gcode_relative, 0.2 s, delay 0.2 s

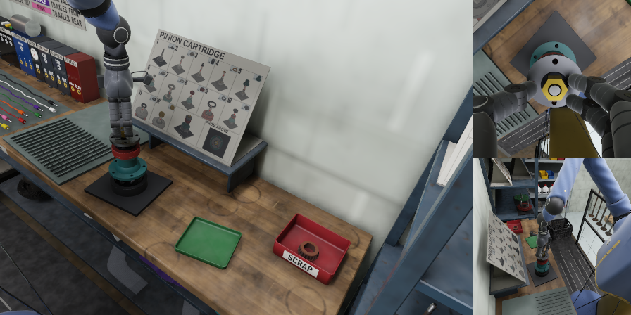R 547 135 226, -1 0 -100, -7 -100 0, 39, tips 0 -31 177, 15 30 178, -15 30 178. Base. Camera 528 -716 744, 33 74 -59, 94 -33 11

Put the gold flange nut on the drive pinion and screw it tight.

G91 G1 X1.0 Y0.0 Z-0.4 A0.0 B0.0 C1.6 S14.9
M100 (thumb) 0.0 7.0 0.0
M100 (index) 0.0 -8.0 0.0
M100 (middle) 0.0 -8.0 0.0
